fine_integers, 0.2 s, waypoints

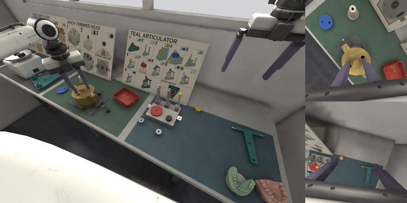R 600 -161 227, 0 0 -100, 0 -100 0, 128. L 410 506 90, 0 0 -100, 83 -55 0, 44. Base. Camera 143 28 467, 62 24 -75, 36 -93 0
59977,-16104,22677,-31409,8,4,12800,40981,50593,8973,27661,14862,45,4407,0,0,0

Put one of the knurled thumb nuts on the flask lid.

59962,-16078,22656,-31408,14,9,12800,40981,50593,10973,27658,14866,48,4407,-1,-2,0
